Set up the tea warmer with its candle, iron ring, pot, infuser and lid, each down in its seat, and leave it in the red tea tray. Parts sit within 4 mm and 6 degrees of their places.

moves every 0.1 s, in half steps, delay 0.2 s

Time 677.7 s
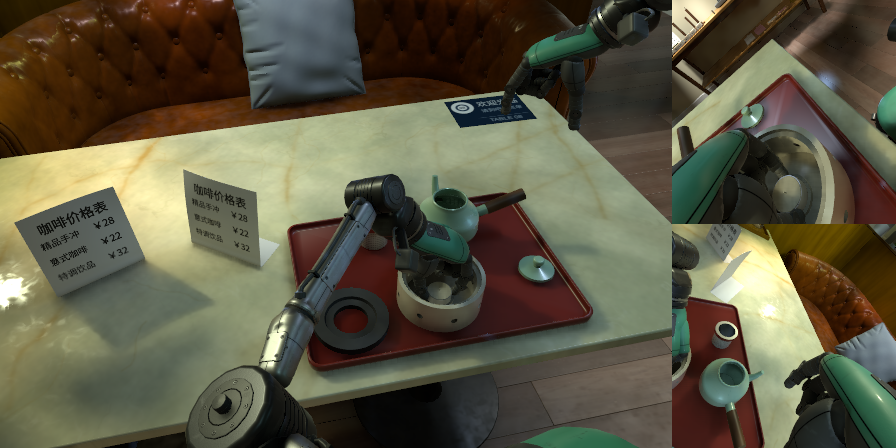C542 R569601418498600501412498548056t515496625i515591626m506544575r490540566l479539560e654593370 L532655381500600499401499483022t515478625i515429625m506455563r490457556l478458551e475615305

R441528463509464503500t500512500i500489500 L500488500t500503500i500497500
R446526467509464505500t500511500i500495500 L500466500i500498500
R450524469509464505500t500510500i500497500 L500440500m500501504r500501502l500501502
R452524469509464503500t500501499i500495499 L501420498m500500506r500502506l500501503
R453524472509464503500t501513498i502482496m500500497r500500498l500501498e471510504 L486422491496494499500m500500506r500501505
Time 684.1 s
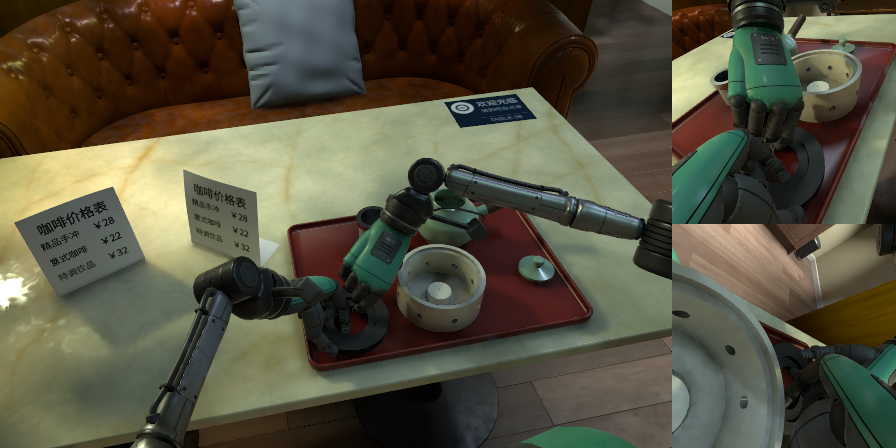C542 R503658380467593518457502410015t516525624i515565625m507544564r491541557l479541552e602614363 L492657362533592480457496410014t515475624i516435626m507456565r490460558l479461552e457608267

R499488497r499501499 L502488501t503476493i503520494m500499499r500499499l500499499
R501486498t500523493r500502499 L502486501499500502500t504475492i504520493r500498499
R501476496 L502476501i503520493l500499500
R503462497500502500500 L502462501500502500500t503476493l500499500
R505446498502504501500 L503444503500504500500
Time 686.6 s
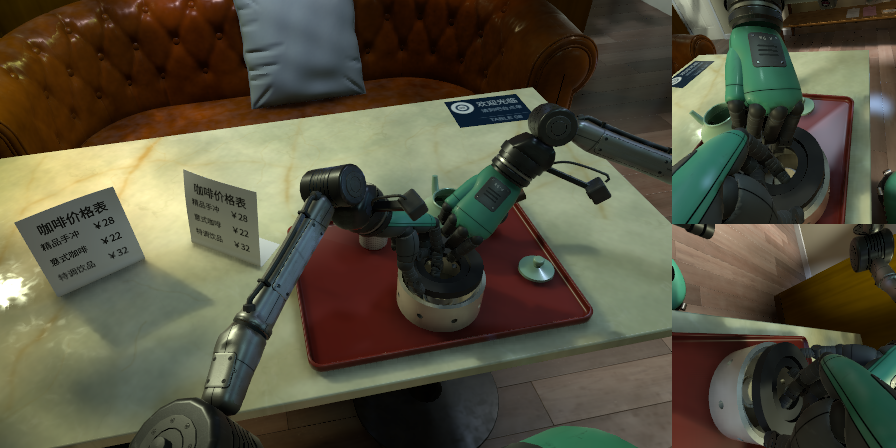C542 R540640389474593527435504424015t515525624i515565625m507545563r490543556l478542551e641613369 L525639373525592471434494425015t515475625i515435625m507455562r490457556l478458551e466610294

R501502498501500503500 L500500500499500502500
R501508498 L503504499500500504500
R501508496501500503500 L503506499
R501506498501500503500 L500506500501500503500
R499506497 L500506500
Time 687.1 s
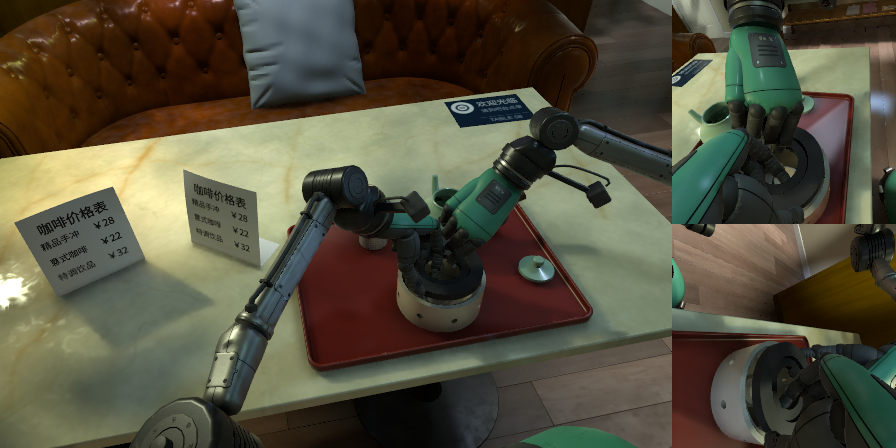C542 R541641389473592527435503424015t515525624i515565625m507545563r490543556l478542551e642614368 L526640373524593471434493425015t515475625i515435625m507455562r490457556l478458551e466610295

R499506497 L500504500
R501504498 L500504500
R501504498 L500504500
hold
hold
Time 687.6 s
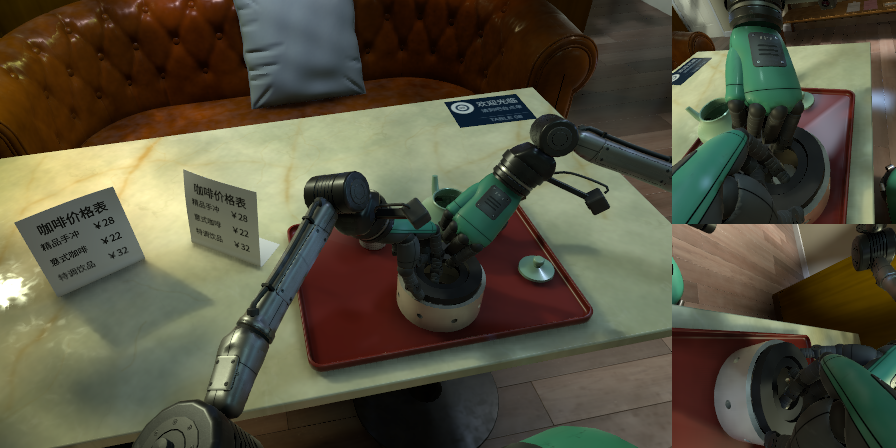C542 R541643389472592528435503424015t515525624i515565625m507545563r490543556l478542551e642615368 L525642374523593471434493425015t515475625i515435625m507455562r490457556l478458551e466611294

hold
R500498500t500512497i502490497 L501498498t501487497i501510497
R502498501t499500500i500499500 L500498496t499500500i500501500
R504498501t500499500i500501500 L498496495t500501500i500499500
R503498503t500498500i500501500 L497496497500502500500t500502500i500499500
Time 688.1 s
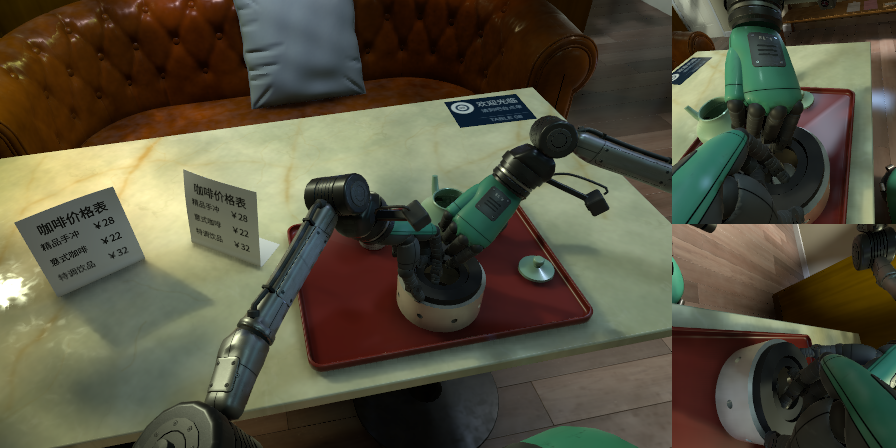C542 R541644389472592528435503424016t515525624i515565625m507545563r490543556l478542551e642615368 L526643373523593471435493425016t515475625i515434625m507455562r490457556l478458551e466611294

R503498503500502500500t500497500i500501500 L497498497t500502500i500499500
Rt500497500i500501500 Lt500504500i500498500
Rt500496500i500505500m500499504r500498504l500499503 Lt500505500i500493500m500501504r500502503l500501503
R500496500i500506500m500498507r500499504 L500496500t500503500m500501506r500503504
R500476500i500506500m500498508r500498507l501498506 L500476500i500494500m499499507r500502506l501502506
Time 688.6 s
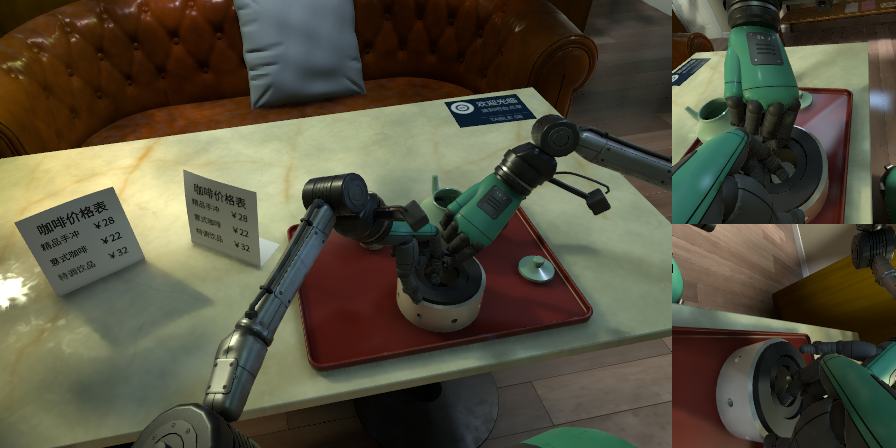C542 R541644389472592528435503424021t514521625i515569626m507545563r490543556l478542551e643615368 L525642373523593471434493425021t515478625i515431626m507455563r490457556l478458551e466611294

R501454503498502499500t501500500i500502500m500500506l500499504 L496454500501498503500i500499500m499500506l500501503
R499448519493512495500m500501505r500500504l500500503 L477442511506500507500m500500506l500500503
R498456535486526493500r500500502l500500502 L451438523512502509500m500500502r500500502l500500502
R497470544484532492500i500499500r500500502 L431448532517506513500i500501500m500500502r500500502
R499480544484534492500 L418462538522506516500m500500502r500500502
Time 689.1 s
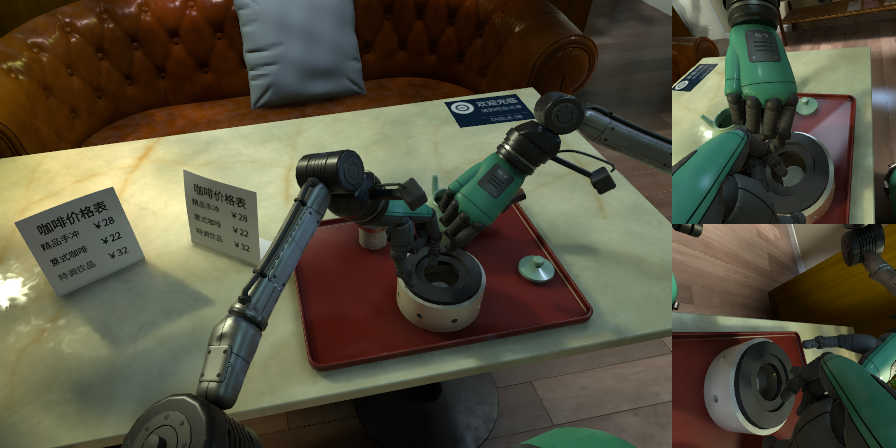C542 R541635392475593526430502429024t515520624i515575626m507543573r490541564l478540557e641612369 L522632374520594474434494425025t515481625i515425626m506456572r490460562l478460557e465608295

R497486544484534490500r500500502l500500501 L415474539522506516500m500500502r500500502l501500501e492476499
R497488542484534490500r500499501e481476510 L419482536520506516500m500500501r500500502
R497490542484532492500 L429492531517506513500
R499490544484532492500l501499501 L438498528516504510500l500501501
R500496547484534492500 L451510523510502508500
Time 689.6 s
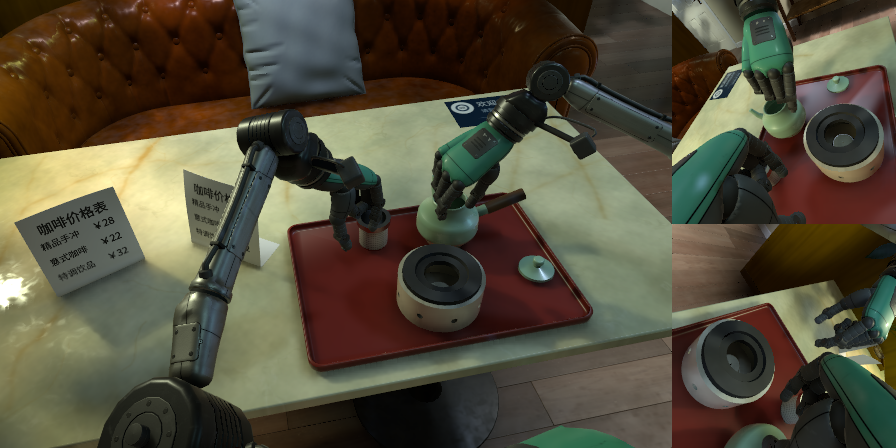C542 R541631404490598516411499454024t515520624i515574626m507544574r490540566l478540559e636607372 L499625385506599491431498428025t515481625i515425626m506456574r490460565l479460559e464601295

R500498547484532492500 L465516515506502507500
R498506546488528493500 L483514506
R498512540491522495500 L495504502
R500510523495512496500
hold
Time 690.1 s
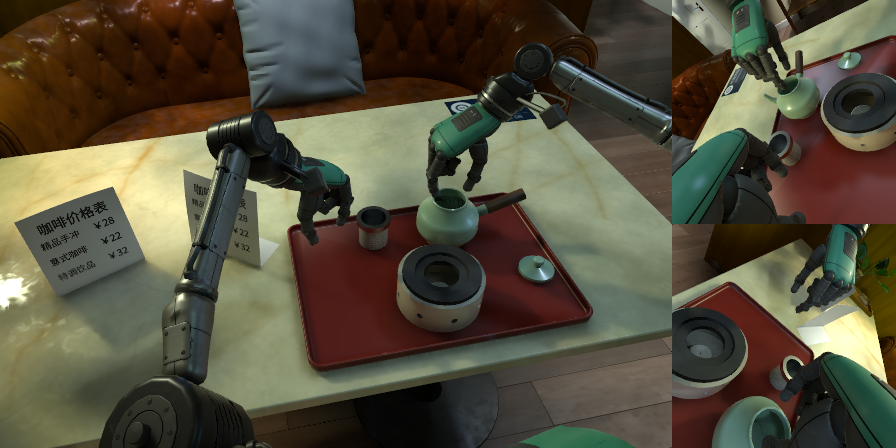C542 R541631416500600502402500480024t515520624i515574626m507544574r490540566l479539560e628602373 L489627389501600498429499429025t515481625i515426626m506456574r490460566l478461559e464601296

hold
hold
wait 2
Rt500497501i501505501m499500505
Rt500487501i502513501m499503521
Rt500476501i505523501m498525543
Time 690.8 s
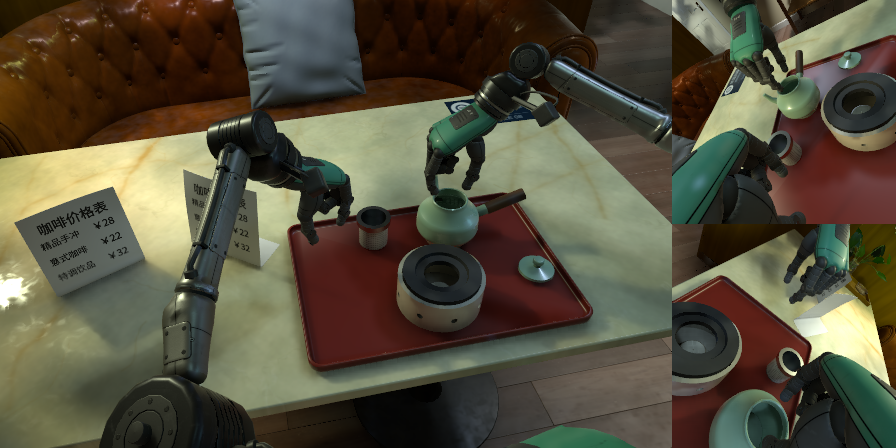C542 R541632417501600501401501484024t515520624i515574626m507544574r490540566l479539560e626601373 L489627389501600498429499429025t515481625i515426626m506456574r490460566l478461559e464601296

Rt500473498i505526498m498549546
Rt500480497i506519497m500558530
Ri505509497m502536509
Ri503503499m502521500
hold
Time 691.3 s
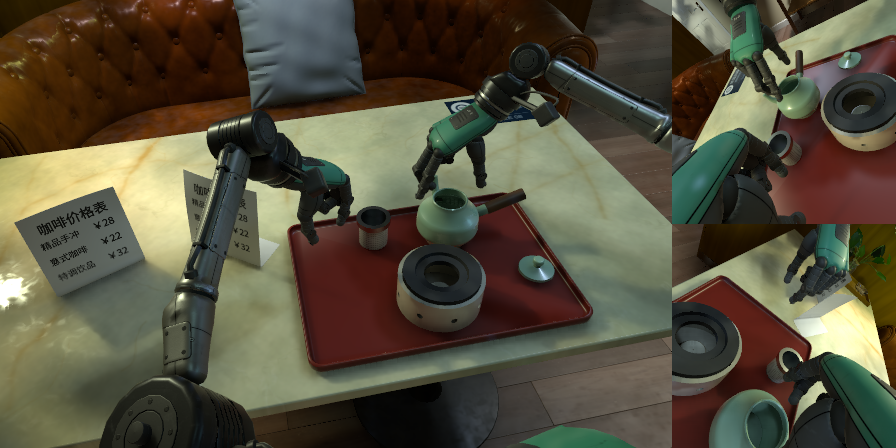C542 R541632417501600501401501484087t515492624i521603625m504586625r490540566l479539560e626601373 L489627389501600498429499429025t515481625i515426626m506456574r490460566l478461559e464601296

hold
R502516501t500509501i500495500m500491500
R502532501497500501500i500489500m500488499
R502534501m500489500
R502524501t500505500
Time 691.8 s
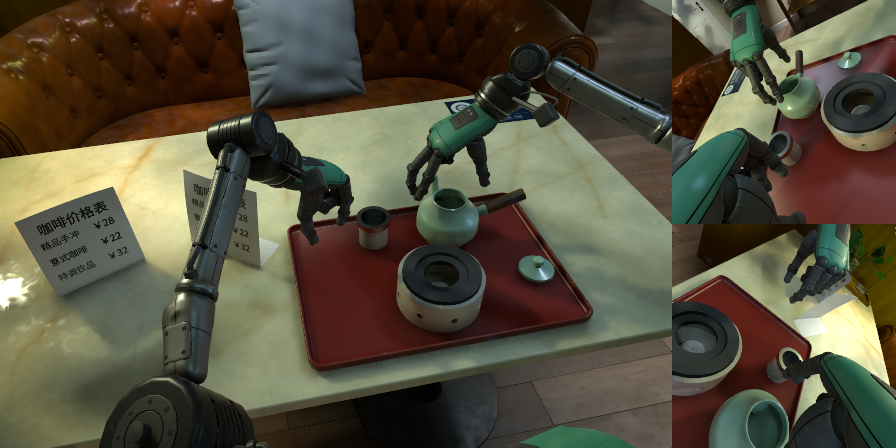C542 R541633417501600501401501484096t515490623i523602625m506605626r490540566l479539560e626602373 L489627389501600498429499429025t515481625i515426626m506456574r490460566l478461559e464601296

R500512500t500505500i501501499m500497500
R501504498t500505501i500499500m500497500
Rt500515501i500493501m500492500r500501498l500501498
Rt500501500i500499500m500499500r500501500l500501500
Rt500499499i500498500m500498500l500500501
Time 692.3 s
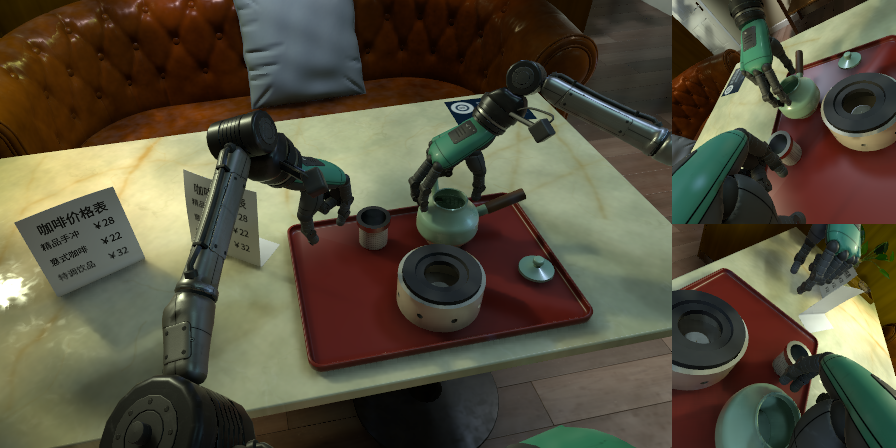C542 R542639417501600500401501484077t515501624i524593625m506593625r490540566l479539560e627605372 L489627389501600498429499429025t515481625i515426626m506456574r490460566l478461559e464601296

Rt500500499i500495500m500495500r500500501l500499501
Rt500509500i500489500m500488500
Rt500512500i500489500m500488500
Rt500512500i500490500m500493500
Rt500498500i500499500m501500500
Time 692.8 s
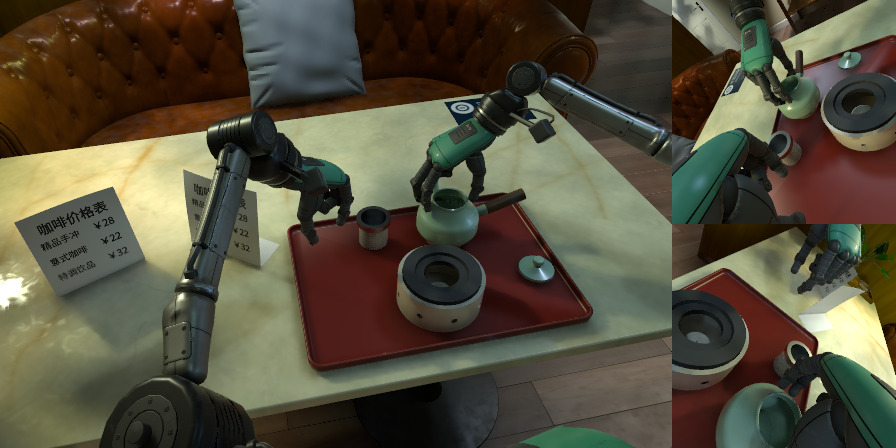C542 R542639417501600500401501484062t515507624i524584626m506584625r490541566l479539560e627605372 L489627389501600498429499429025t515481625i515426626m506456574r490460566l478461559e464601296

Rt501514499i499494499m500492498r500500499l500501499
Rt502531494i499486497m500484495r500500497l501500497
R500496500t503544488i498479496m499479494
R500480500r500500497l501501497
R499458497t503544487i498478495m500477493r500500497l501500497
R498434489m500476493
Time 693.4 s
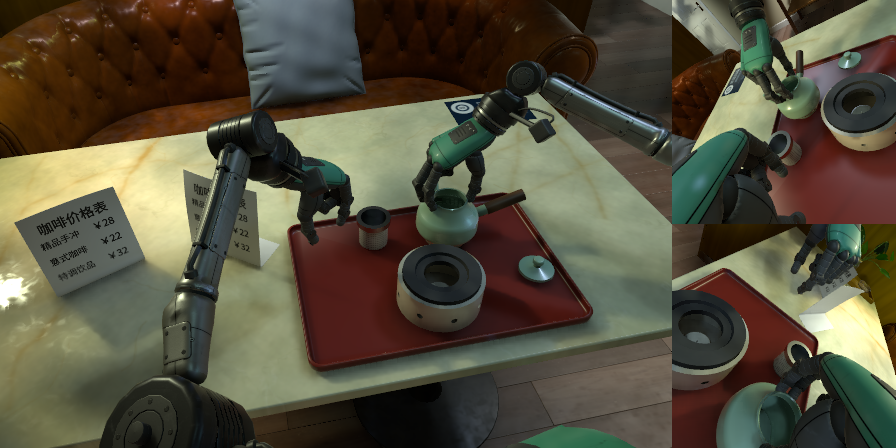C542 R542639417501600500401501484052t516512625i524578625m506580625r490540563l479539557e627605372 L489627389501600497429499429025t515481625i515426626m506456574r490460566l478461559e464601296

R496418477r500500497l500500498e504464506
R492418457e511466506
R489426438t502541488i497480496m500478493r500500497l500500498
R484448422t502538490i497481497m500479494l500501498
R481464412t502536491i498482497m500480495r499501498
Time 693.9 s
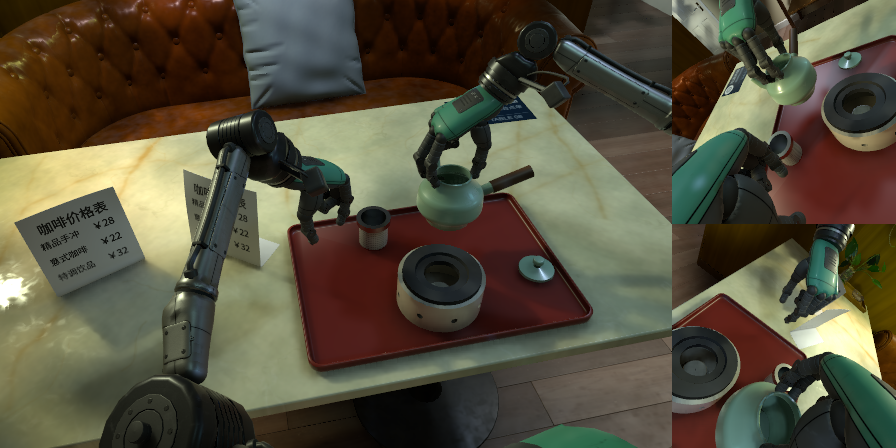C542 R540621411500600500401500484051t516512625i525578625m505579625r491540559l479540554e628598374 L489627389501600498429499429025t515481625i515426626m506456574r490460566l478461559e464601296

R483484413t502535492i498483497m500481495l500501499
R483496419t502534492l500501499
R485506431t501532493i498484497m500482495r500501499
R487512442t501531493l500501499
R492518459i498485497m500483495r500501499
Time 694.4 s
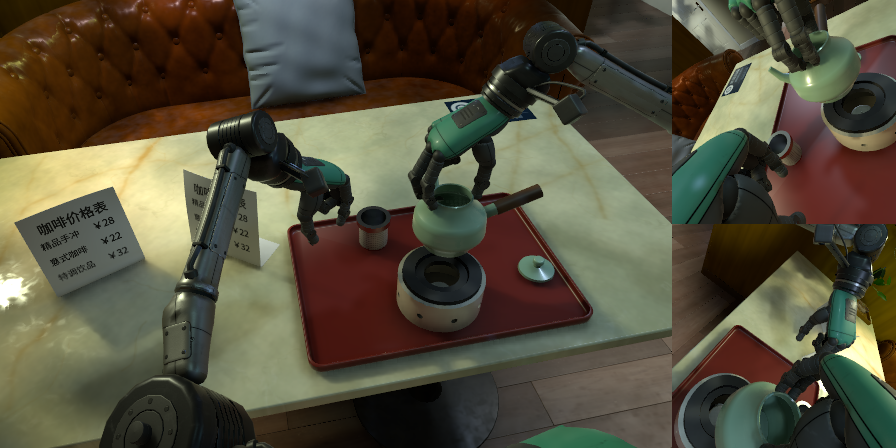C542 R535615389500600500401500483052t516512625i524578626m506579626r490541557l478541552e631599374 L489627389501600497429499429025t515481625i515426626m506456574r490460566l478461559e464601296

R495520473r500501499
R498512489t502534492i498483497m500481495r500502499
Rt502537491i498482497m500480494
Rt502539490i498481496m500479494
Rt502538490
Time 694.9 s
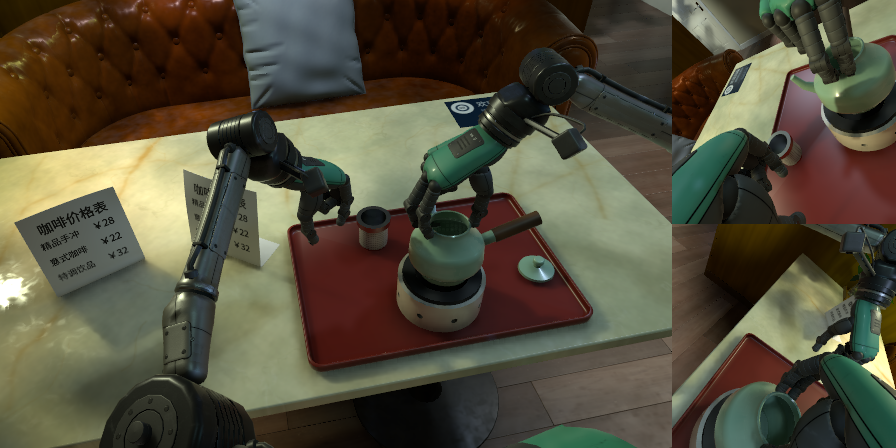C542 R533619381500600499401500483052t515512625i524578625m506579626r490543556l478542551e632602373 L489627389501600497429499429025t515481625i515426626m506456574r490460566l478461559e464601296

hold
hold
R501496498
Rt502537491i498482497m500480494
R501496498
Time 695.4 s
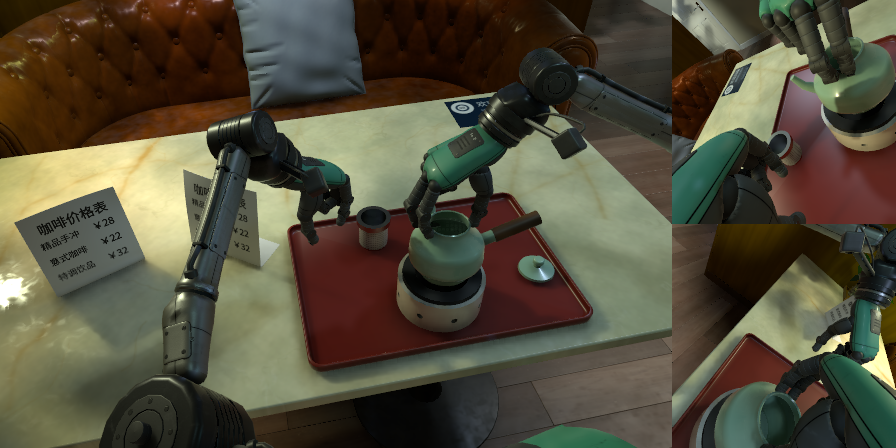C542 R533619381500600499401500483052t515512625i524578625m506579626r490543556l478542551e632602373 L489627389501600497429499429025t515481625i515426626m506456574r490460566l478461559e464601296

hold
Rt502536491m500481494
hold
R501498498504500500500t502535491i498483496e504492501
R500500496509500499500e506490502
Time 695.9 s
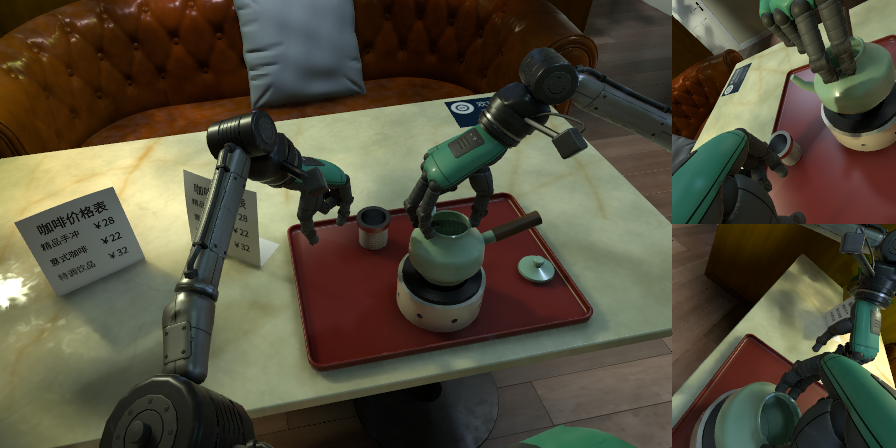C542 R533619381500600499401500483052t515512625i524578626m506579626r490543556l478542551e632602373 L489627389501600497429499429025t515481625i515426626m506456574r490460566l478461559e464601296

R500502496509500499500
R499504497506500500500
R501506498t502538490i498482497m500480494
R501506498
R500506500
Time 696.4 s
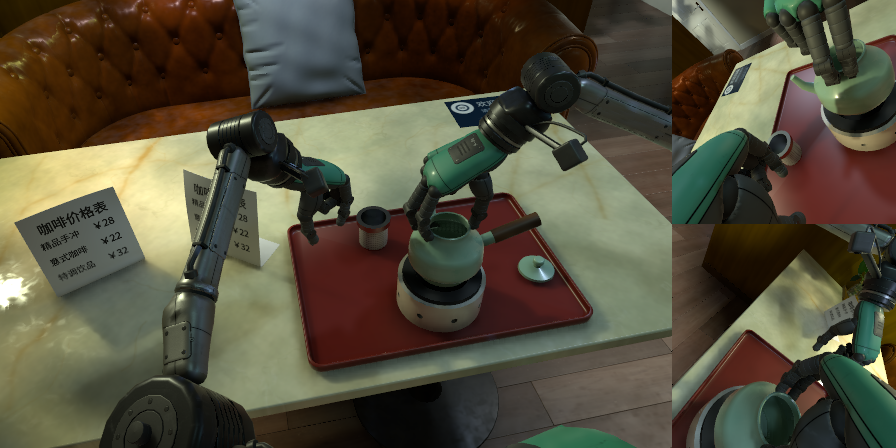C542 R533620381500600505401501483052t515512624i524577625m506579626r490543556l478542551e633601373 L489627389501600497429499429025t515481625i515426626m506456574r490460566l478461559e464601296

R500506500
R501506498
Rt502537491
hold
hold
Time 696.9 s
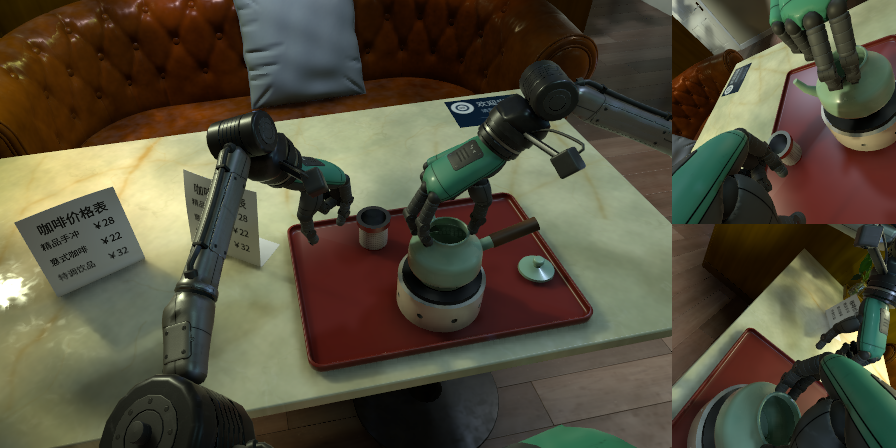C542 R533623381500600505401501483052t515512624i524578625m506579626r490543556l478542551e633603373 L489627389501600497429499429025t515481625i515426626m506456574r490460566l478461559e464601296

R500498500t501519498i499491499m500490498 L480496491
Rt500501500i500500501m500499500 L459494485
Rt500499500i500501500m500501500 L449494481
R501498498500502500500t500499500i500502500m500502500 L451496482
Rt500499500i500502500m500502500 L459500483
Rt500498500i500503500m500503500 L466506488
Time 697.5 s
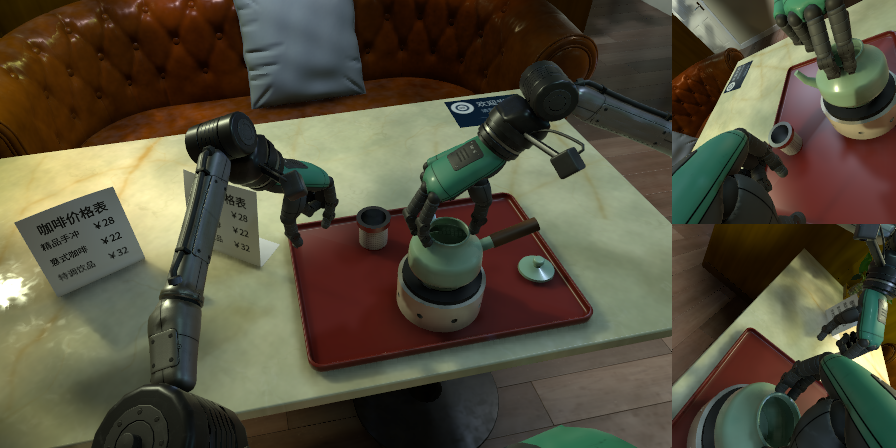C542 R533623381500600505401501483055t515509625i524579626m506580626r490543556l478542551e633603373 L482626387501600498429499429025t515481625i515426626m506456574r490460566l478461559e463601293

Rt500494500i500508500m500508500r500498504l500499503 L481504493
R500496500t500492499i500510499m500510499r500499503
R500476500t500495499m501507499r500498507l501498506
R496454505t500498500r500500504l500499504 L502500501502500501500
R478448530500506500500r500500504l500500503
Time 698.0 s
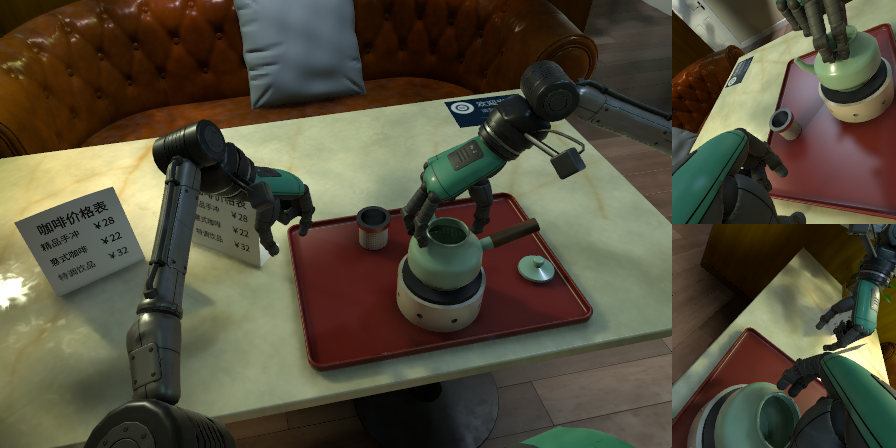C542 R533622381500600505401501484068t515504625i524587626m506588626r490542558l478541553e633602373 L475627384501600498429499429025t515481625i515426626m506456574r490460566l478461559e461601291

R458456557500514500500t500501500r500500502l500500502
R443480575498520499500t500501500r500500502
R437502583497524501500
R437524585497528501500r500499502l501500501 L501498498
R440538582497530501500
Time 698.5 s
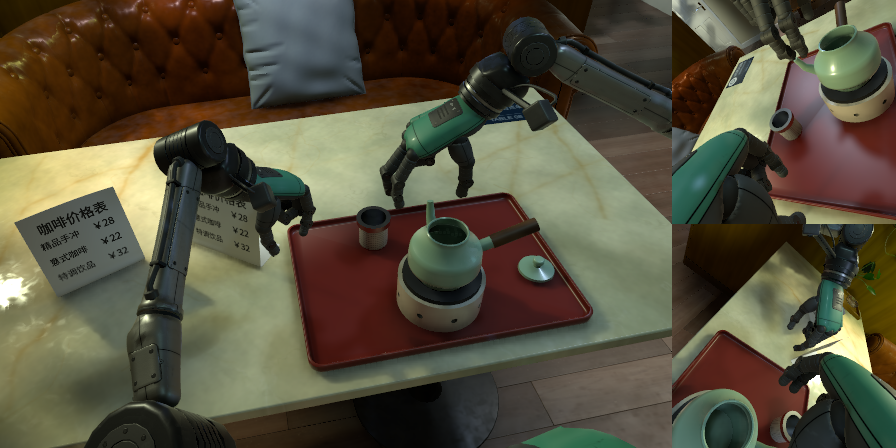C542 R525612391501600503400501493073t515503624i524591625m507591625r490541564l478540558e623595374 L475627384501600498429499429025t515481625i515426626m506456574r490460566l478461559e461601291

R448554571499528502500l500500501e442494485
R459566559499524502500l500499501
R471570543501520503500
R481570527502516501500 L500500500
R490560516500512500500
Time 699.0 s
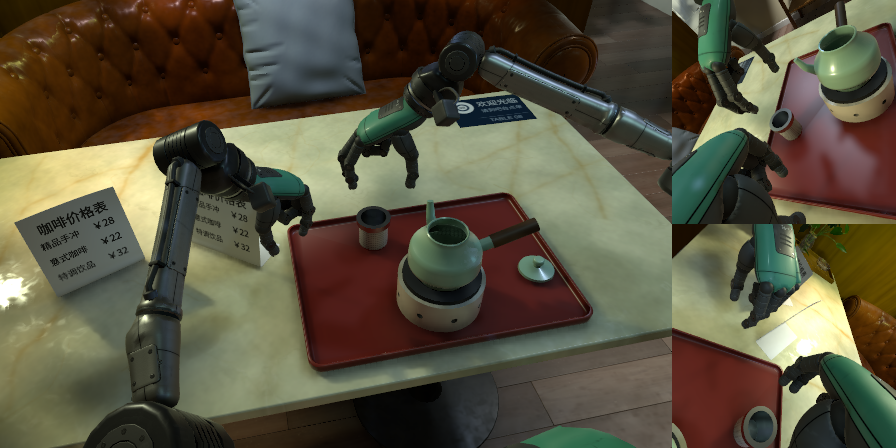C542 R511624411501600499402502517073t515503624i524591625m507591625r490541566l478539559e605593370 L475627384501600498429499429025t515481625i515426626m506456574r490460566l478461559e461601290

R496550505499508502500
R499528502
R500510500
hold
hold
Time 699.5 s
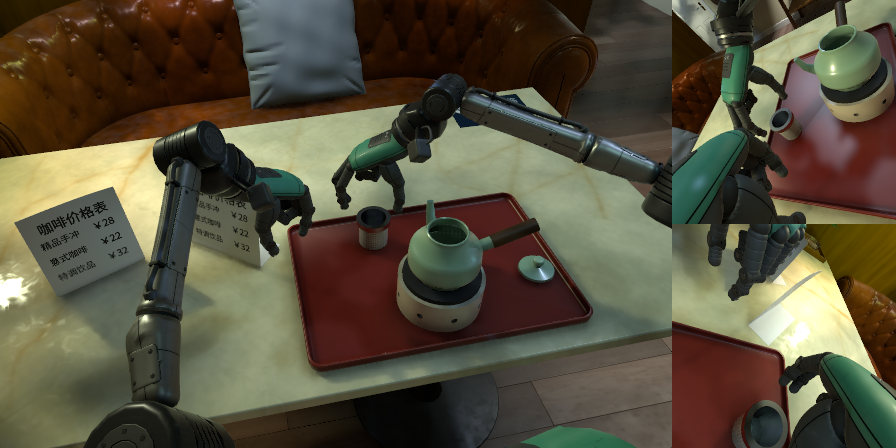C542 R508638415501600499404501527073t515503624i524591625m507591625r490540566l479539560e602599368 L475627384501600498429499429025t515481625i515426626m506456574r490460566l478461559e461601290

R502516501
R504532501
R504536500
R502526501
R500514500
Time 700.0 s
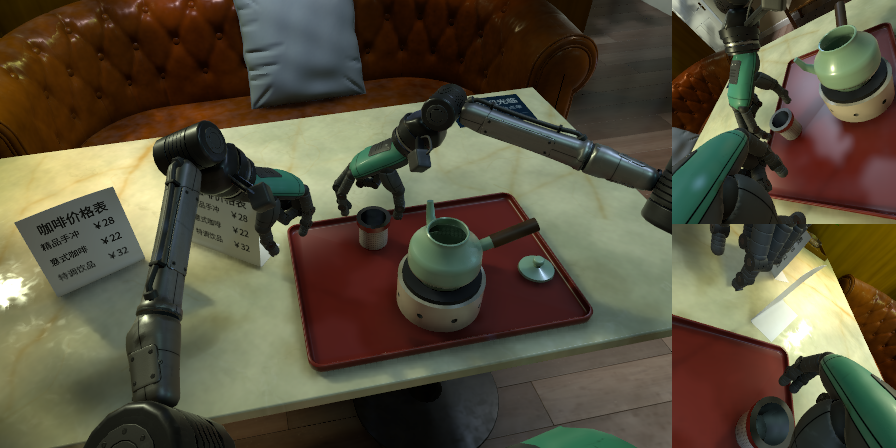C542 R509643415501600499404501527073t515503624i524591625m507591625r490540566l479539560e603601367 L475627384501600498429499429025t515481625i515426626m506456574r490460566l478461559e461601290

R501504498
hold
hold
Rt500503500i499496500m500497500
Rt500506500i499493500m500495500
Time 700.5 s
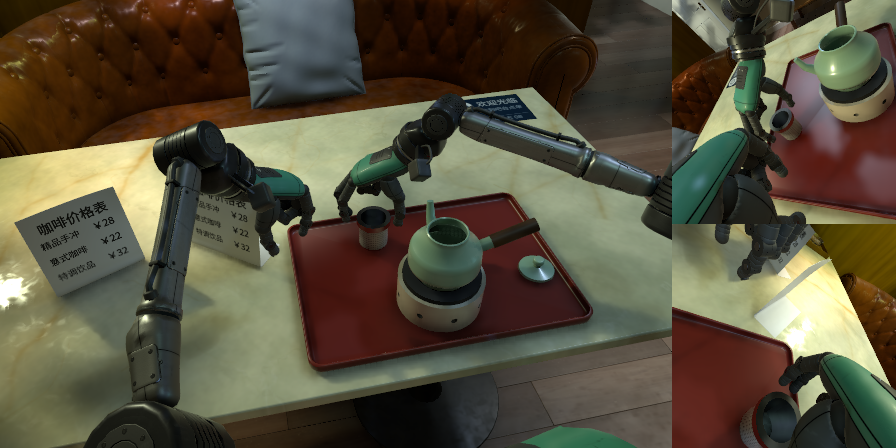C542 R509646415501600499404501527073t515503624i524591625m507591625r490540566l479539560e603603367 L475627384501600498429499429025t515481625i515426626m506456574r490460566l478461559e461601290

Rm500495500
Rt500505500i500494500m500495500
Rt500505500i500494500m500495500
Rt500505500i500495500m500495500
Rt500505500i500495500m500495500
Rt500499500i500500501m500495500
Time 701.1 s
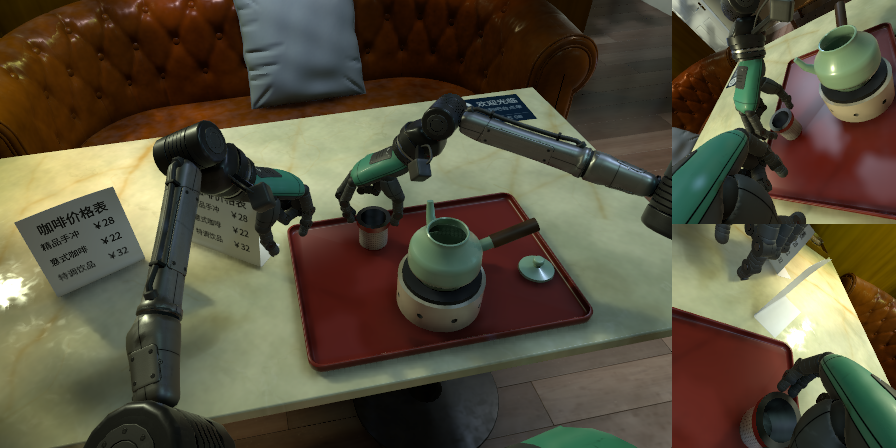C542 R509646415501600499404501527059t515509624i523582625m506584625r490540566l479539560e603603367 L475627384501600498429499429025t515481625i515426626m506456574r490460566l478461559e461601290

Rt500501500m500500501
Rt500506500i500498500m500499500
Rt501513499i500494499m500497499r500500497l501500498
Rt501516499i500492499m500494499
R500496500m500493498l501501497
R500480500t501515498i499492499m500492498r500500497l501500497
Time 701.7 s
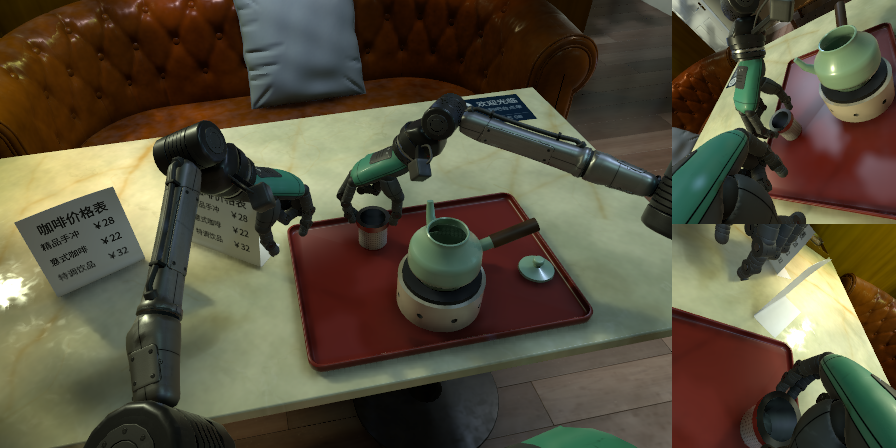C542 R509646415501600499404501527053t515512624i524580626m506581625r490540565l479539559e603602367 L475627384501600498429499429025t515481625i515426626m506456574r490460566l478461559e461601290

R501460498500498500500i499491499
R503438497500494500500r500500497l500500498
R505424493500492500500i499492499r500500497l500500498e504462508
R509414486500490500500e509458510
R516410480500488500500r500501497l500501498
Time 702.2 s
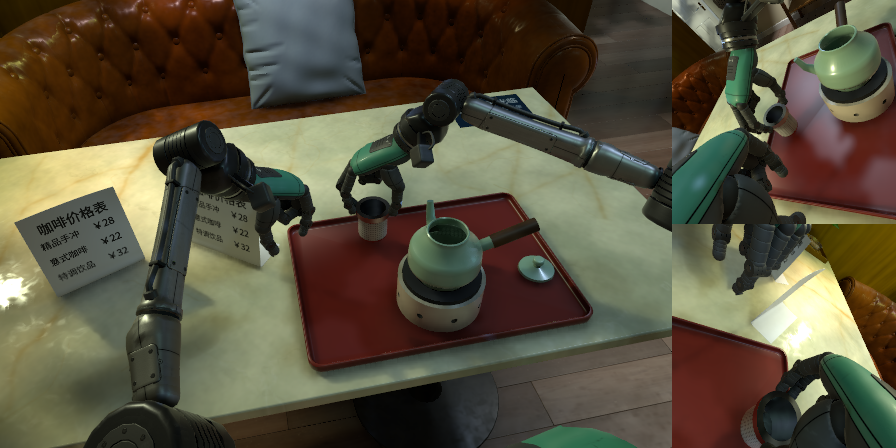C542 R509638415501600499403501525052t515513624i524579625m507580625r491540561l479539555e603599368 L475627384501600498429499429025t515481625i515426626m506456574r490460566l478461559e461601290

R523410472500484500500
R527414461500482500500
R535424451498482499500t501516498r499501499l500501499
R542434445498484499500
R546448438498484499500
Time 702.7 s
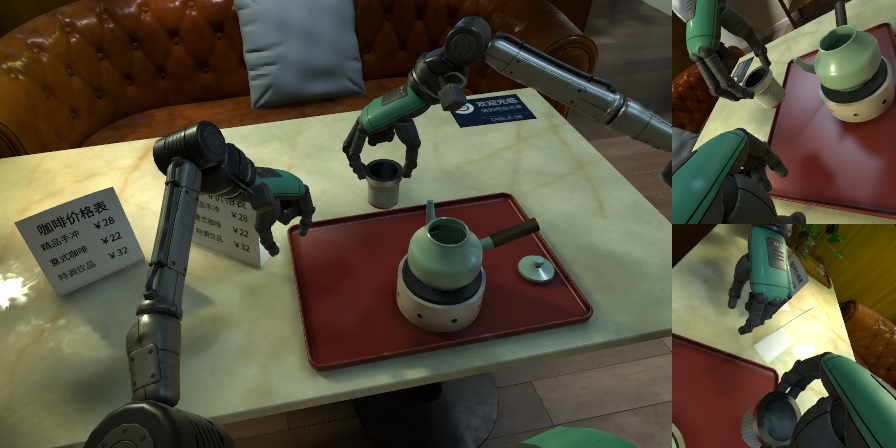C542 R514615409500600500401500512052t515512624i524579625m507580625r491541557l479540552e608591371 L475627384501600498429499429025t515481625i515426626m506456574r490460566l478461559e461601290

R550462433499484497500r500501499l500501499e553498511
R550478433499486497500
R546490438498490499500
R539500446498492499500
R532508454498492499500
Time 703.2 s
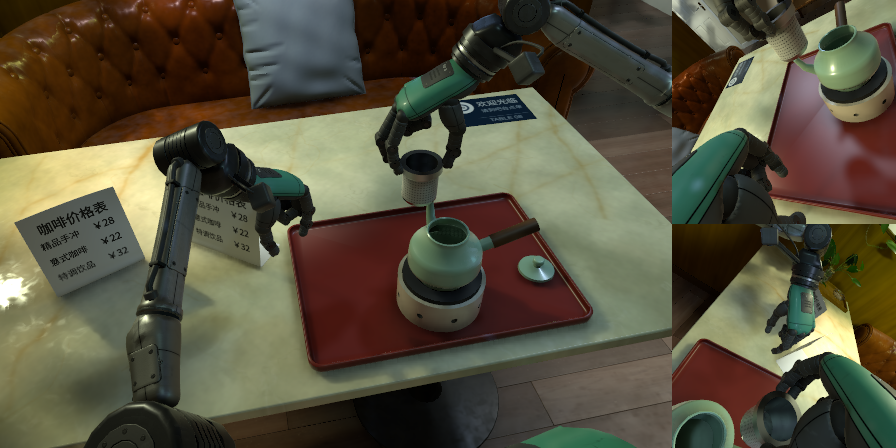C542 R526602392501600500400501498052t515513624i524579625m507580625r490542556l478542551e621590374 L475627384501600498429499429025t515481625i515426626m506456574r490460566l478461559e461601290

R523518466
R516520478498498499500
R508514490
hold
hold
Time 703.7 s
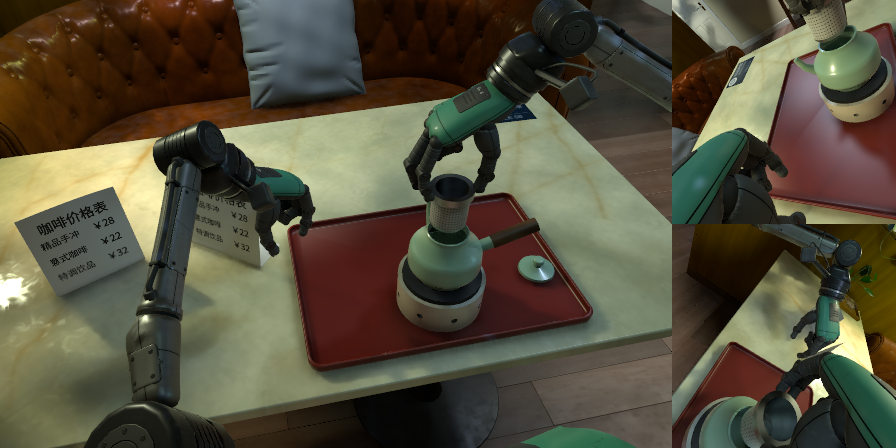C542 R533605381501600500400501493052t515513624i524579625m507580625r490542556l478542551e629594374 L475627384501600498429499429025t515481625i515426626m506456574r490460566l478461559e461601290

hold
R498500499
R499502497
R499504497
R500508500
R500510500
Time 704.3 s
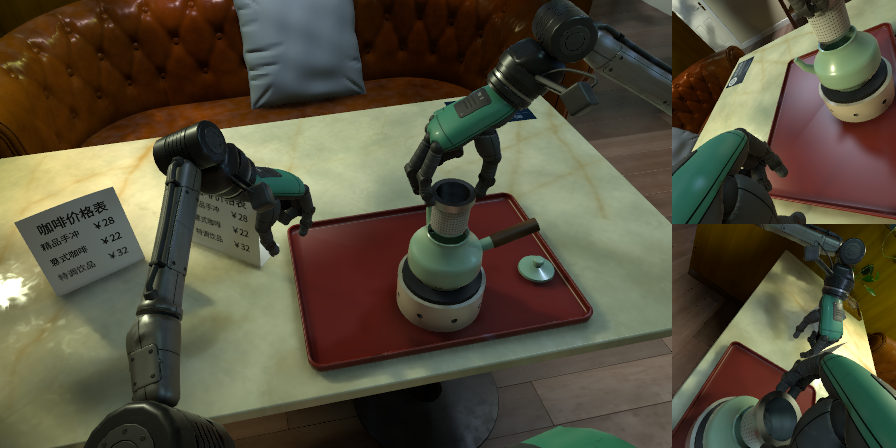C542 R533606381501600499400501492052t515513624i524579625m507580625r490542556l478542551e629595374 L475627384501600498429499429025t515481625i515426626m506456574r490460566l478461559e461601290

R500512500
R501518498
R501526498
R500530500
R500534500
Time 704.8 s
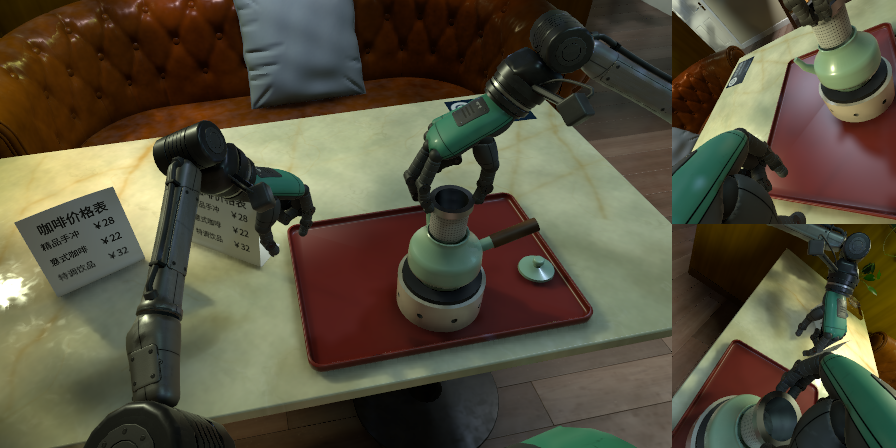C542 R533609381501600499400501493052t515513624i524579625m507580625r490542556l478542551e630597374 L475627384501600498429499429025t515481625i515426626m506456574r490460566l478461559e461601290

R500532500
R501528498
R501520498
R500514500
R500510500
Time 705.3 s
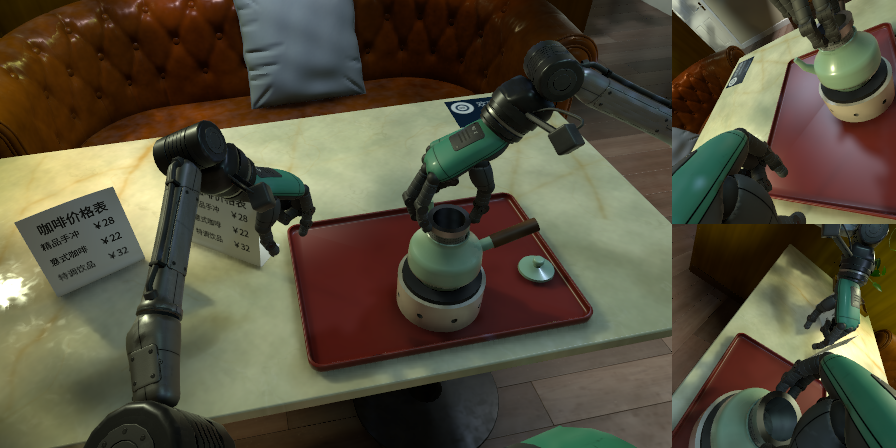C542 R533618381501600499400501492052t515513624i524579625m507580625r490542556l478542551e632601373 L475627384501600498429499429025t515481625i515426626m506456574r490460566l478461559e461601290

R500508500
hold
hold
hold
Rt500508500i500496500m500496500
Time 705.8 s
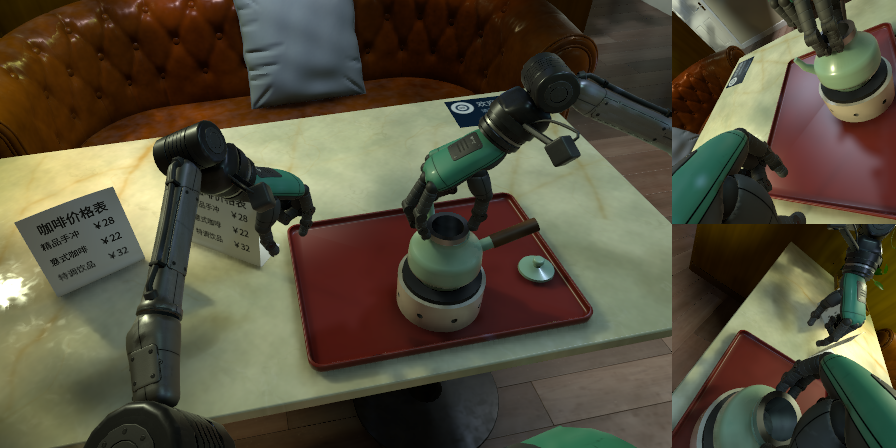C542 R533620381501600499400501493052t515513624i524579625m507580625r490542556l478542551e632603373 L475627384501600498429499429025t515481625i515426626m506456574r490460566l478461559e461601290

Rt499500500i500499500m500499500
Rt500499500i500501500m500501500
Rt500499500i500502500m500502500
Rt501499500i500503500m500503500
R501494498500502500500t500498500i500503500m500503500
R503476499500500500500t500495500i500506500m500505500r500500503l501498502
R506458500t500496500r500499504l501497503e500476504
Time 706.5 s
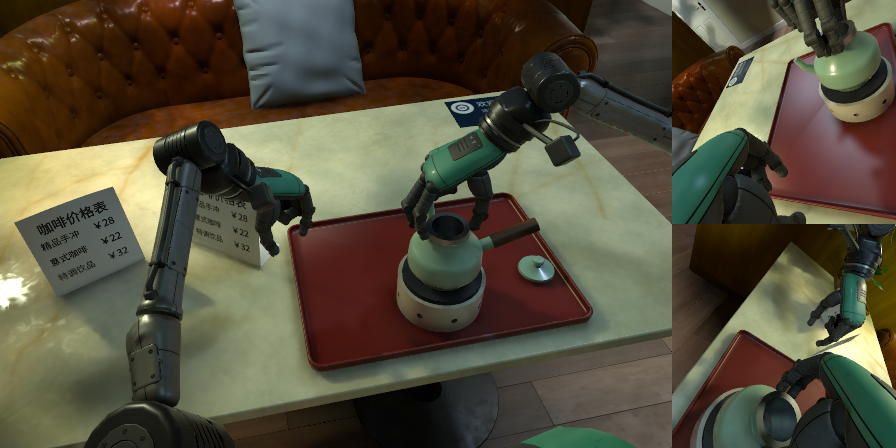C542 R533620381501600499400501493057t515510624i524581626m507582625r490542556l478542551e632603373 L475627384501600498429499429025t515481625i515426626m506456574r490460566l478461559e461601290

R524448509500504500500r500497504l500498505
R549448518500512500500r500499505
R574462525500518500500l500500503
R589480531500522500500r500500504
R593504530500526500500l501500502
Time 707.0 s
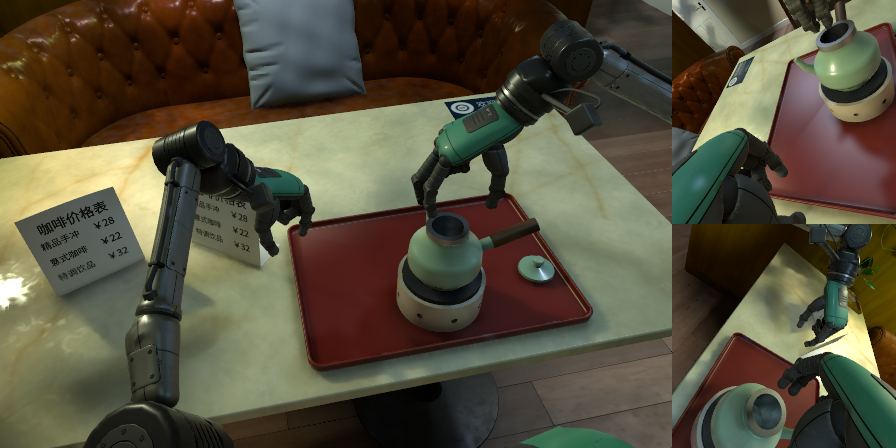C542 R538610383501600499400501497066t515506624i524587626m507587625r490540561l478539556e636598373 L475627384501600498429499429025t515481625i515426626m506456574r490460566l478461559e461601290

R590522529500528500500r500500502
R583542529498530499500r500500502l500500502e588510469
R573558527498530499500l500500502
R561574520500528500500
R546582515500526500500
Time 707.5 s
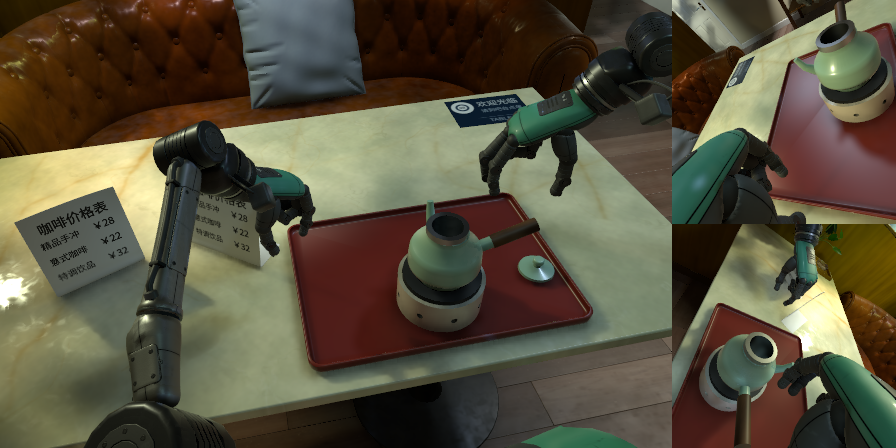C542 R562612391500600499402500521066t515506624i524587626m507587625r490540565l479539558e658600368 L475627384501600498429499429025t515481625i515426626m506456574r490460566l478461559e461601290

R533584510498524499500
R521580508501522498500
R513572505501516498500
R508564503500512500500
R504554501500510500500
